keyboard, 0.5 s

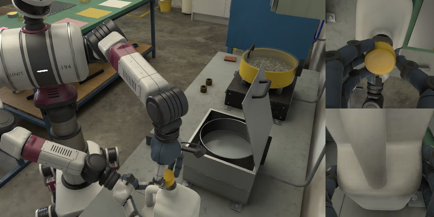R -33 774 498, 84 41 -37, -40 0 -92, 111, tips 0 -66 145, 23 64 146, 0 63 146, -23 61 147. L 5 586 481, -1 100 1, -39 1 -92, 42, tips 0 31 144, 23 -16 146, 0 -29 147, -23 -19 147. Camera 892, 0 60 80, 100 1 0

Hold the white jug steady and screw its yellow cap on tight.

R> x15 L> d9 f6 s4 q1 x15 middle 0 1 0 ring 0 1 0
